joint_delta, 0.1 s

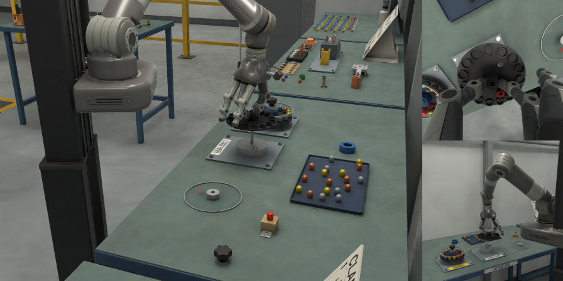R joints -69 53 -74 127 42 68 78, 462 57 152, -5 -4 -100, -75 -66 6, 20, tips 0 -23 175, 30 99 175, 0 20 177, -30 95 176. Torso joints 872. Base. Camera 316 -1314 666, 1 91 -41, 100 -2 0

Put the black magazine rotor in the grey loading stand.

R499526508482517519555486t500518493i500501500m500471486r500500500
